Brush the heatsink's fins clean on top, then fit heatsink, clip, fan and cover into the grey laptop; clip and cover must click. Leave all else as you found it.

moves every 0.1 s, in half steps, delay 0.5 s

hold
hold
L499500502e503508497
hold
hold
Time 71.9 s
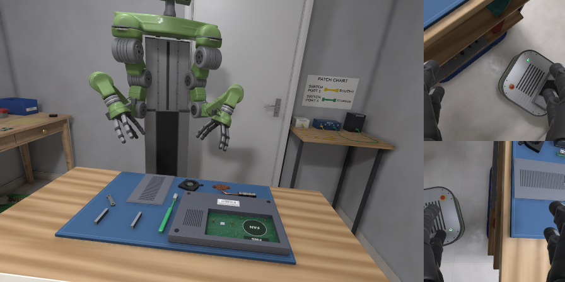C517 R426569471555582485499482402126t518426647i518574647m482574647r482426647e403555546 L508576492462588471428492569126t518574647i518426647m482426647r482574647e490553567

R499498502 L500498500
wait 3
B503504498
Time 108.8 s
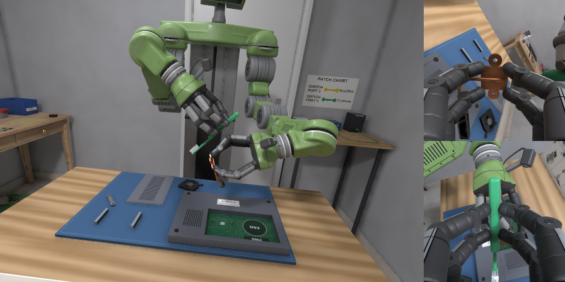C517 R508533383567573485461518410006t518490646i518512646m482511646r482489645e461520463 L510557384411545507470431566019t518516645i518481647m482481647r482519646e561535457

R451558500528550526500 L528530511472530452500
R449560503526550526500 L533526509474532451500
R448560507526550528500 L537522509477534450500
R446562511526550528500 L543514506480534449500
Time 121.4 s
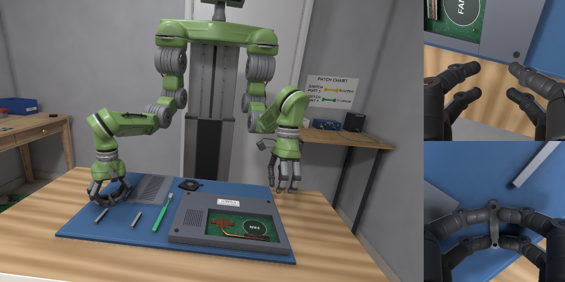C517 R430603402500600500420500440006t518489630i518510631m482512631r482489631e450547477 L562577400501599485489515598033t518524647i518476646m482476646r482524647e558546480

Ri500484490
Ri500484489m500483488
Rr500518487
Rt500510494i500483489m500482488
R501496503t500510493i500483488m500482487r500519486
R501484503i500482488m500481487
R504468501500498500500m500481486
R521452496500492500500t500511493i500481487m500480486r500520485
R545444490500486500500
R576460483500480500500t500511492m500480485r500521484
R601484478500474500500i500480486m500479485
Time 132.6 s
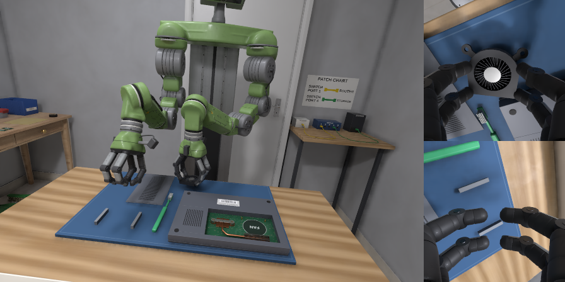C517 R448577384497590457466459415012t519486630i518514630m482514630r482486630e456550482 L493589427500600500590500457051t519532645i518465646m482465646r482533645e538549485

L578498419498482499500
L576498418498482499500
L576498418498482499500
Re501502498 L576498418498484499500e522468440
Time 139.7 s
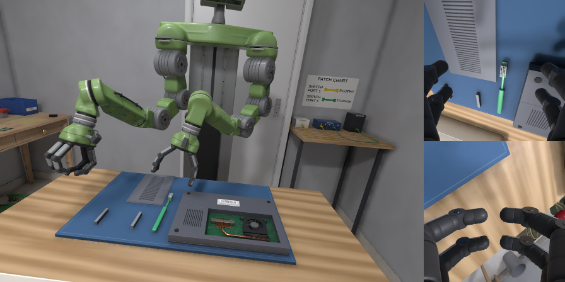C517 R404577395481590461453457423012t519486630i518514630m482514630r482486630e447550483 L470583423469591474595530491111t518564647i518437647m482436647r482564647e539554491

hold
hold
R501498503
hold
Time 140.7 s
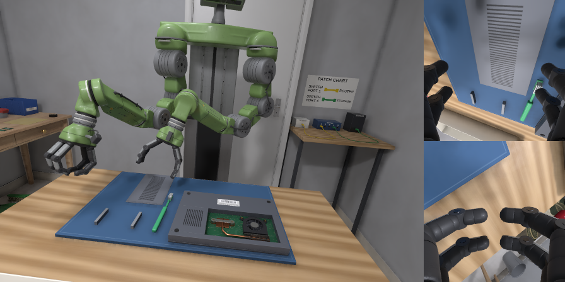C517 R404577395481590461453457423012t519486630i518514630m482514630r482486630e447550483 L461582429466589471594533491111t518564647i518437647m482436647r482564647e537555493

L500504500504500495500
L497510497511500489500
L492520493520500478500
L487528488525500469500
L486532488529500464500
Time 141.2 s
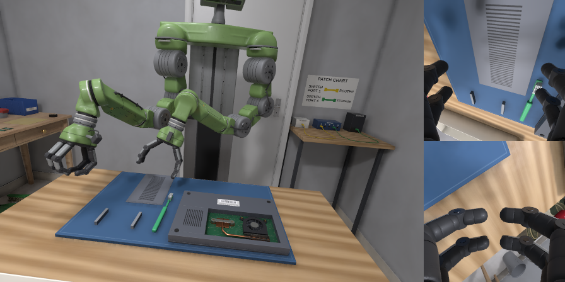C517 R404577395481590461453457423012t519486630i518514630m482514630r482486630e447550483 L461582429466589471594533491111t518564647i518437647m482436647r482564647e537555494

L486532488529500464500
L492538493522500472500
L497544497513500484500
L502538501507500492500
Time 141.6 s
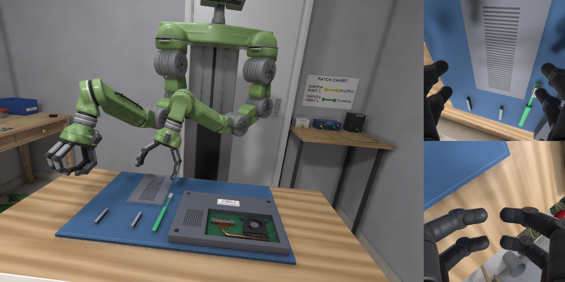C517 R404577395481590461453457423012t519486630i518514630m482514630r482486630e447550483 L460586428476595480597523494111t518564647i518437647m482436647r482564647e528549486

L502524501
L501512503
hold
hold
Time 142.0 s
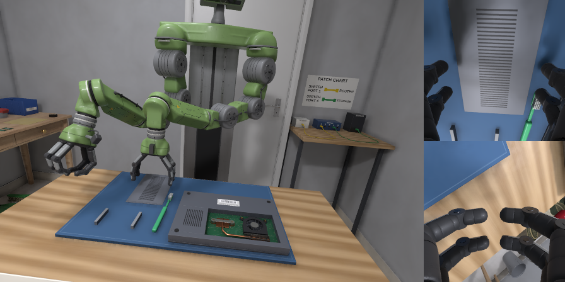C517 R404578395481590461453457423012t519486630i518514630m482514630r482486630e447550483 L458595425499600499600501496111t518564647i518437647m482436647r482564647e517541476

Lt500494500r500496500
hold
Lt500499500i500501500m500501500r500501500
Lt500494501i500511502m500511502r500492502
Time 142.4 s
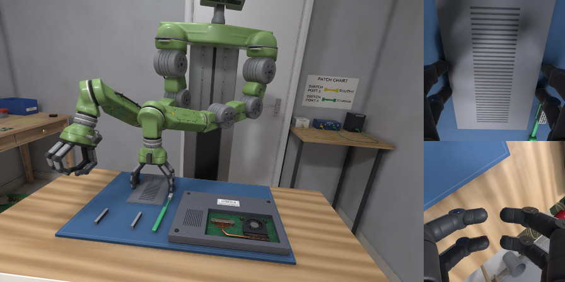C517 R404577395481590461453457423012t519486630i518514630m482514630r482486630e447550483 L458598425500600501600500496111t518564647i518436647m482436647r482564647e516541476

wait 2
Lt500495501i500508501m500509501r500492501
Lt500495501i500508501m500508501r500491501
Lt500494501i500510501m500510501r500489501
Lt500493500i500511501m500511501r500488501
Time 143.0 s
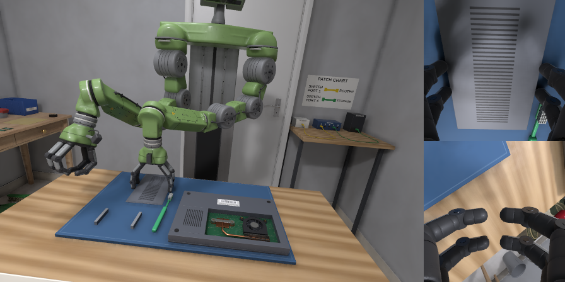C517 R404577395481590461453457423012t519486630i518514630m482514630r482486630e447550483 L458598425500600500600500496104t518559647i518439647m482439647r482561647e516541476

Lt500493500i500512501m500512501r500488501
Lt500492500i500514501m500514501r500486501
Lt500491500i500515500m500515500r500485500
Lt500490500i500517500m500517500r500483500
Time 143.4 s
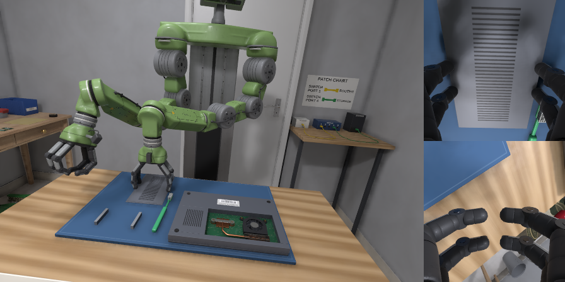C517 R404577395481590461453457423012t519486630i518514630m482514630r482486630e447550483 L458598425500600500600500496094t518555648i518445648m482445648r482556648e516541476

Lt500489500i500519500m500519500r500482500
Lt500487500i500520500m500520500r500480501
Lt500486500i500522500m500522500r500478500
Lt500485500i500524500m500523500r500476500
Lt500484500i500525500m500525500r500475500
Lt500483500i500527499m500527499r500473500
L504498501t500482500i500528499m500528499r500472500
L504484501t500481499i500530498m500530498r500470499
L510464497500496500500t500480499i500531498m500531498r500468499e501492498
L518440492500488500500t500478499i500533498m500533498r500467498e507482494
L539442479500474500500t500477499i500535497m500534497r500465498
L563462461500458500500
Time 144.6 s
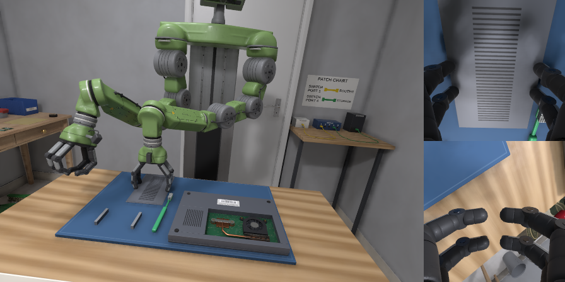C517 R404577395481590461453457423012t519486630i518514630m482514630r482486630e447550483 L458598425500600500600500496093t518554647i518445648m482445648r482556648e516541476

L581488449500446500500
L585494444500440500500
L585496444500440500500
L584494446500440500500
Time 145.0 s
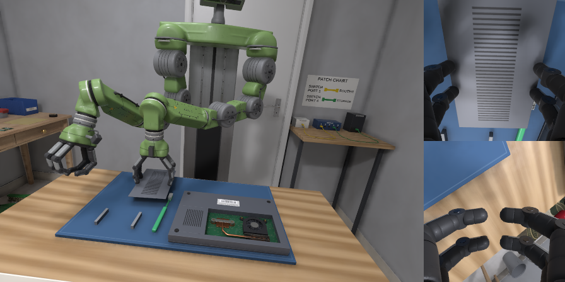C517 R404577395481590461453457423012t519486630i518514630m482514630r482486630e447550483 L463588422500600500600500509093t518554647i518445648m482445648r482556648e518538475

L586496446501442498500
L586494446501442498500
L584494446498442499500
L584494446498440499500
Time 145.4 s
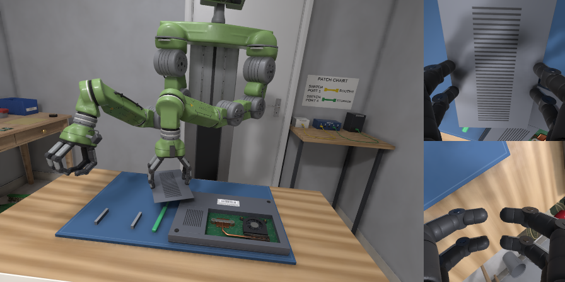C517 R404577395481590461453457423012t519486630i518514630m482514630r482486630e447550484 L478587412499600500590501544093t518554647i518445648m482445648r482556648e526537472

L584496446500440500500e529492471
L584494446500442500500e529490466
L584496447500444500500e529488466
L578496450498446499500e526486467
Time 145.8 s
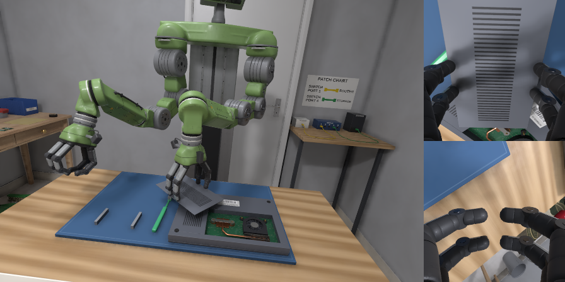C517 R404577395481590461453457423012t519486630i518514630m482514630r482486630e447550484 L496586400499600500563500577093t518554647i518445648m482445648r482556648e533535467

L560506464498458499500e521492474
L533516481498478499500e510504485
Re499500497 L512518496e502512494
L504510501
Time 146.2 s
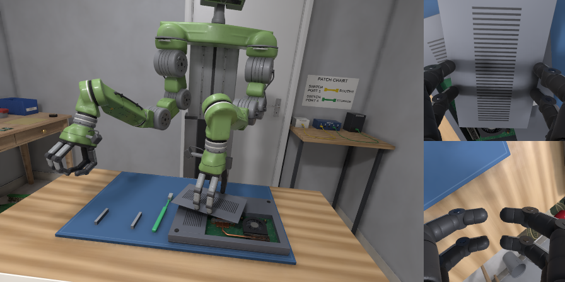C517 R404577395481590461453457423012t519486630i518514630m482514630r482486630e447550484 L513585389499600501526500597093t518554647i518445648m482445648r482556648e539532461

L501500503498500499500
hold
L501498503500500500500
L508498497
